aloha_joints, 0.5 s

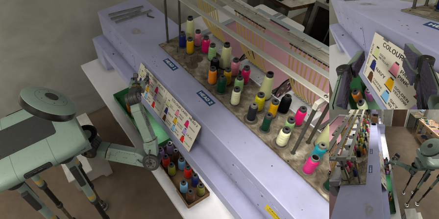R joints 48 78 -32 127 -93 74 21, 660 142 453, 58 77 -26, 80 -60 0, 66. Torso joints 610. Base. Camera 188 -1024 1561, 31 59 -75, 85 -53 -7
[0.830, 1.358, -0.560, 2.209, -1.630, 1.291, 0.374, 0.55, 0.610, 0.000, 0.000, 0.000]

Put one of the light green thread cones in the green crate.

[0.801, 1.629, -0.559, 1.895, -1.777, 1.338, 0.458, 0.55, 0.608, 0.000, 0.000, 0.000]
